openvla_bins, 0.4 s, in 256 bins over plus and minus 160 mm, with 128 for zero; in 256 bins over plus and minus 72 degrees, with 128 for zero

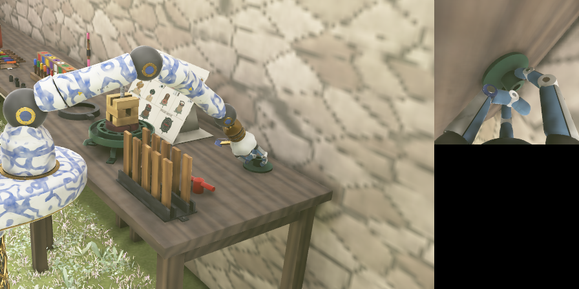R 131 63 1806, 43 61 66, 68 -70 22, 36, tips 0 27 100, 23 12 147, -22 11 147. Base. Camera 764, 8 -92 -39

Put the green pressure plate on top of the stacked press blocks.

129 124 127 128 128 128 37 128 129 130 118 127 125 134 128 125 128 128 128
